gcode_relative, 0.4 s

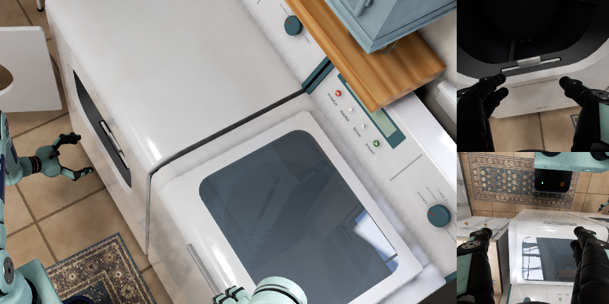R 471 -245 1297, 0 0 -100, 0 100 0, 152, tips 0 -92 177, 15 90 178, -15 90 178. L 461 627 494, 87 0 -50, -7 -99 -12, 103, tips 0 64 177, 15 -62 178, -15 -62 178. Camera 208 -288 2525, 32 29 -90, 84 -53 13

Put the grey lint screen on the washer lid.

T2 G91 G1 X27.8 Y0.5 Z-2.5 A0.1 B0.2 C0.0 S96.6
T2 M100 (thumb) 0.0 -3.1 0.0
T2 M100 (index) 0.0 2.7 0.0
T2 M100 (middle) 0.0 2.7 0.0
